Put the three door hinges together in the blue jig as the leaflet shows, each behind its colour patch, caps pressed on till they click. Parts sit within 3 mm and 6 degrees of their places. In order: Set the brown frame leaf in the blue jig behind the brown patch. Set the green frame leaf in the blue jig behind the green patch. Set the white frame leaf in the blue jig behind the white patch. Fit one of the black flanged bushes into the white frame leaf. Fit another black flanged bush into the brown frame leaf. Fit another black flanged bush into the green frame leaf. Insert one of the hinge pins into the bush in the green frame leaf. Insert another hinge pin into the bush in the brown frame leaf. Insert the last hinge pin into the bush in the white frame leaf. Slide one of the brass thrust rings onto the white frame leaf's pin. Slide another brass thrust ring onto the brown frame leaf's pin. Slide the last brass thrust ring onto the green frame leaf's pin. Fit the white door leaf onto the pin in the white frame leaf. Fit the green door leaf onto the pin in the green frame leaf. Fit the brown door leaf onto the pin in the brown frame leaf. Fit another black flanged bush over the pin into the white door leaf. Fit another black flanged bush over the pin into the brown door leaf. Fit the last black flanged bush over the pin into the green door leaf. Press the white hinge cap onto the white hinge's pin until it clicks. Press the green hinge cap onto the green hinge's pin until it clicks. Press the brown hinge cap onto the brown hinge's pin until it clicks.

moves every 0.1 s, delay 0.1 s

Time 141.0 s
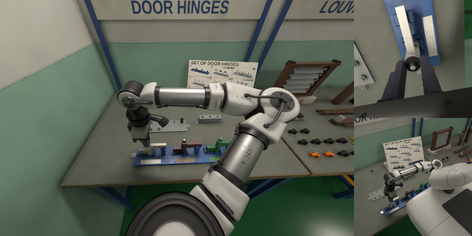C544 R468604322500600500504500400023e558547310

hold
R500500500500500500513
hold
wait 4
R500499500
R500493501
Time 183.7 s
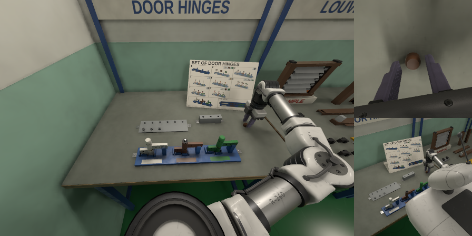C544 R600625370500600500504500400037e583571281

R499507500
hold
hold
R500499500501500500477
hold
hold
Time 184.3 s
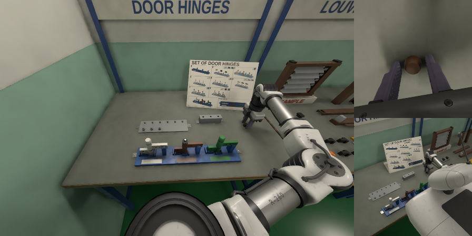C544 R600628370500600500504500400037e583572281

hold
hold
hold
hold
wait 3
R499493499
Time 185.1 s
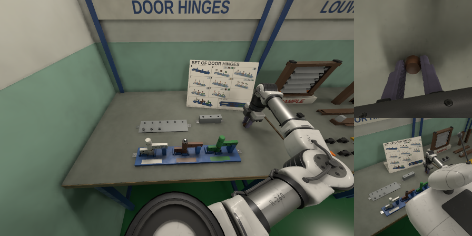C544 R600628370500600501504501400024e583572280

R494485497
R481476490
R467472484
R458471479
R452473476
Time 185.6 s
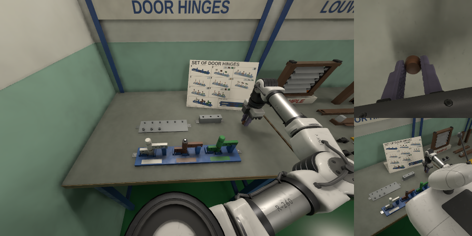C544 R594621367501600501504501400024e585568275

R448474475
R447476474
R447478474
R447479474
R446480474500500501500
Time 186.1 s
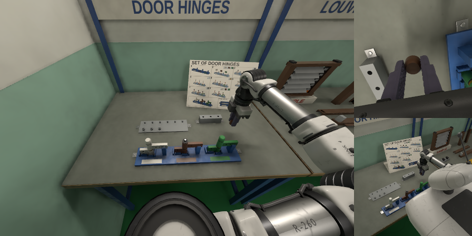C544 R565606353501600501504501400024e586560265

R446481473
R445482473
R445483473
R445484473
R445485473
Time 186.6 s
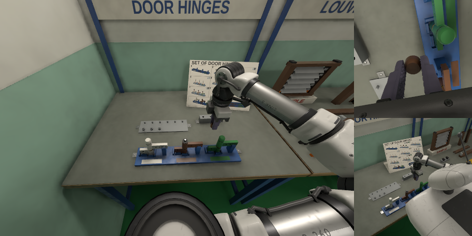C544 R537595338501600502504502400024e584552262

R446487474
R450490476500500501500
R462495482
R476500489
R488502495
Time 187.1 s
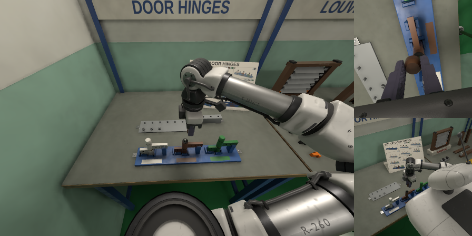C544 R511590325501600502504502400024e580543268

hold
hold
hold
hold
R500507500
R500514500
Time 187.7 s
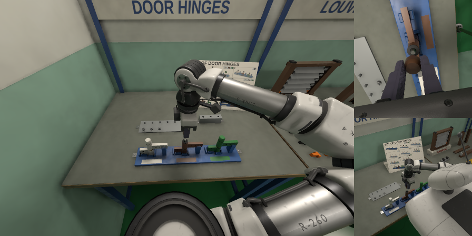C544 R508590324500600501504501400024e580542269

R500518501499499500500
R500518501
R500514501
R500509500
R500506500
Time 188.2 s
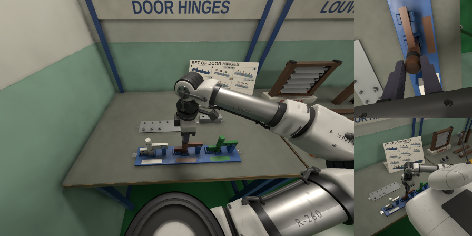C544 R508598324500600500505500400024e581545270

R500506500
R500506500
R500506500
R500505500
R500505500
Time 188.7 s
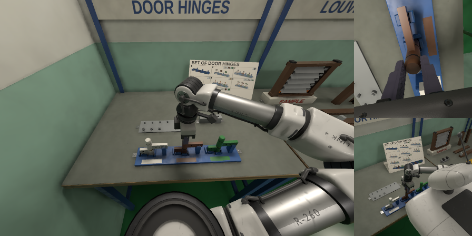C544 R508602324500600501505501400024e581547271

R500507500
R500508500
R500508500
R500508500
hold
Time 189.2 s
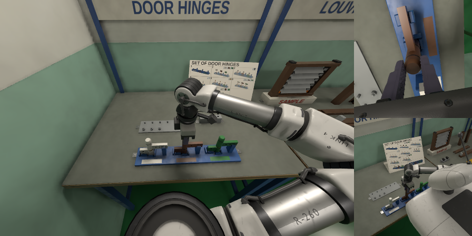C544 R508602325500600501505501400024e581547271

hold
R500505500
R500503500
R500500499e499496498
R500499499
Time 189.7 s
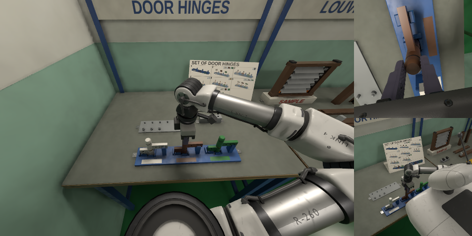C544 R508602324500600501505501400024e581547271

hold
hold
R501499500
R501499500500501500513
R500499500
hold
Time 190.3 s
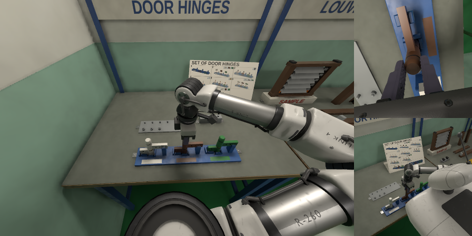C544 R508602324500600501505501400024e581546270

hold
hold
hold
R500499500
R500494500
R500487500500500500540
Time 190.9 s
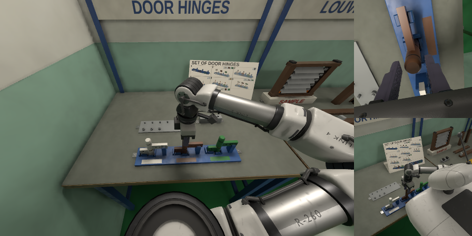C544 R508601324500600501504501400037e581546270

R500475500500500500540
R500466499499500500540
R500460499499500500540
R500459499500500500540
R499459500500500500540e494489502
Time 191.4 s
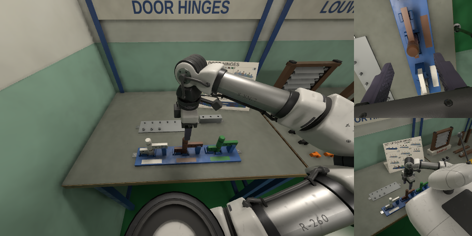C544 R508585324500600500504500400069e579541269

R499462500500500500533e496498510
R500472500e497501511
R500483500
R500492500
hold
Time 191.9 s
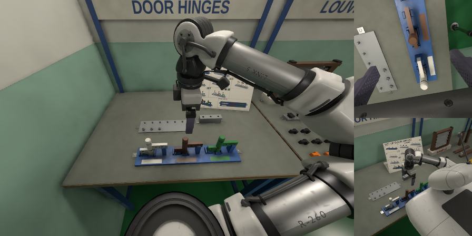C544 R508569324500600501504501400110e577538272

hold
hold
hold
hold
hold
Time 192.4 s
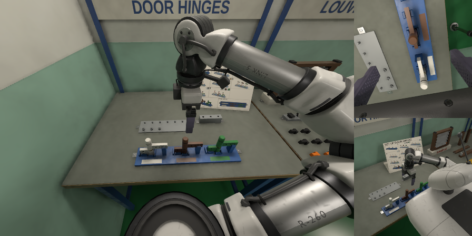C544 R508569324500600500504500400110e577538272

hold
hold
hold
hold
hold
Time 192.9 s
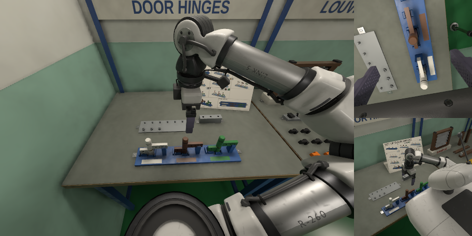C544 R508569324500600500504500400110e577538272

done
